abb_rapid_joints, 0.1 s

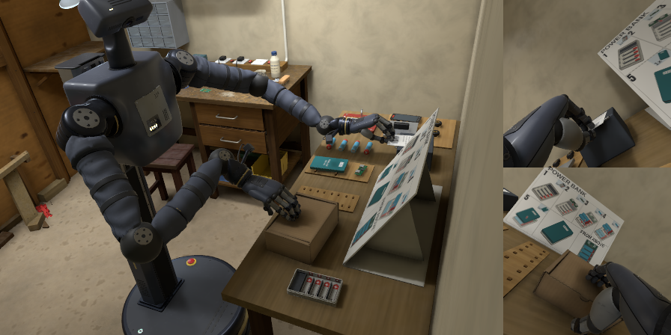R joints 49 28 -76 118 -1 -91 85, 519 -46 69, 32 6 -94, 94 -13 31, 77, tips 15 1 124, 21 92 125, 4 94 125, -13 93 121, -27 94 107. L joints 48 51 -69 68 -70 -29 144, 738 405 81, 82 3 -57, -57 -2 -82, 0, tips 15 -37 125, 21 -51 126, 4 -53 125, -12 -50 122, -27 -49 110. Torso joints 691. Base. Camera 877 -850 780, -40 74 -53, 91 41 -12
T_ROB_R: MoveAbsJ [48.6,27.6,-75.6,117.7,-0.5,-91.0,85.3], vmax, fine, tool0;
T_ROB_R: g_MoveTo 77.1;
T_ROB_R: Set_thumb [14.5,1.0,124.1];
T_ROB_R: Set_index [21.1,92.3,125.1];
T_ROB_R: Set_middle [4.2,93.8,124.7];
T_ROB_R: Set_ring [-12.7,93.1,121.3];
T_ROB_R: Set_little [-27.3,94.0,107.4];
T_ROB_L: MoveAbsJ [47.7,51.1,-69.1,67.9,-70.3,-29.3,144.3], vmax, fine, tool0;
T_ROB_L: g_MoveTo 0.4;
T_ROB_L: Set_thumb [15.3,-36.7,124.6];
T_ROB_L: Set_index [20.9,-51.3,125.6];
T_ROB_L: Set_middle [3.7,-53.1,125.1];
T_ROB_L: Set_ring [-12.4,-49.9,121.8];
T_ROB_L: Set_little [-27.5,-48.9,109.6];
Set_torso [690.9];
Set_base [0.0,0.0,0.0];

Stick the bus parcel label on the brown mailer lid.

T_ROB_R: MoveAbsJ [48.8,27.7,-75.1,118.0,0.5,-91.3,85.0], vmax, fine, tool0;
T_ROB_R: g_MoveTo 73.0;
T_ROB_R: Set_thumb [14.6,1.1,124.2];
T_ROB_R: Set_index [21.2,92.1,125.1];
T_ROB_R: Set_middle [4.1,85.9,125.7];
T_ROB_R: Set_ring [-12.8,92.9,121.4];
T_ROB_R: Set_little [-27.3,94.2,107.5];
T_ROB_L: MoveAbsJ [47.7,51.2,-69.0,68.1,-69.5,-29.0,143.6], vmax, fine, tool0;
T_ROB_L: g_MoveTo 0.0;
T_ROB_L: Set_thumb [16.2,-49.7,120.7];
T_ROB_L: Set_index [20.6,-44.4,123.5];
T_ROB_L: Set_middle [3.8,-50.9,124.5];
T_ROB_L: Set_ring [-11.9,-47.6,120.7];
T_ROB_L: Set_little [-27.5,-49.4,109.5];
